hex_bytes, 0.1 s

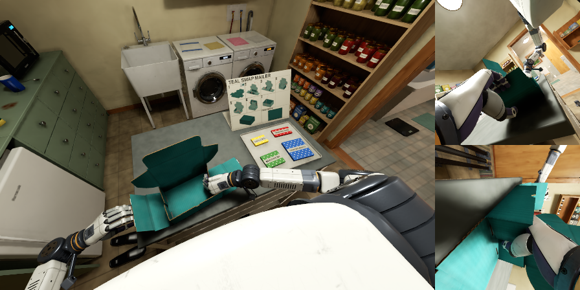R -36 656 282, -45 67 59, -78 2 -62, 0, tips 16 43 123, 20 56 125, 2 50 125, -12 47 121, -28 50 109. L -319 606 104, 74 52 42, -46 85 -26, 50, tips 15 -15 124, 21 -79 125, 4 -80 125, -13 -80 121, -27 -82 110. Base. Head -23 53. Camera 683, 0 79 61, 100 0 0

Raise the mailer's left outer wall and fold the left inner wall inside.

800800800800800800FFF8008008008008008008008008008008008008008008007F377A8A381F81F8087C0800800800800800800800800800800800800800800800800800800800800
